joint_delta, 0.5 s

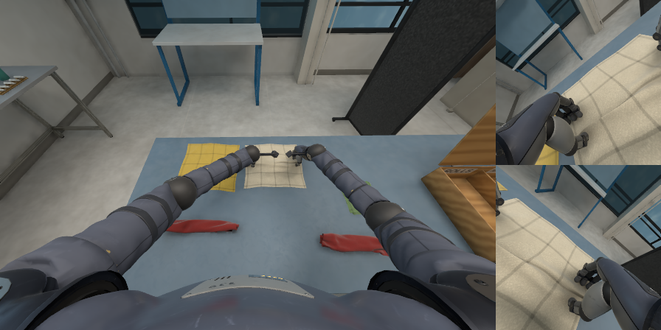R joints 36 27 -44 62 28 -44 26, 650 -255 14, 0 1 -100, 100 3 0, 32, tips 15 26 123, 21 72 125, 4 73 125, -12 72 122, -28 73 110. L joints 49 -3 -69 44 12 -52 63, 644 -25 15, 0 0 -100, -100 -2 0, 31, tips 16 -26 123, 21 -71 125, 4 -73 125, -12 -71 122, -28 -72 110. Torso joints 834. Base. Head 0 54. Camera 121 0 715, 58 0 -81, 0 -100 0

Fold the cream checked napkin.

R499499500496499503500469t501521496i500487498m500491499r500493500l500493500 L499498501495501501498472t501482497i500512498m500508499r500507500l500506500 B500500500 E500500
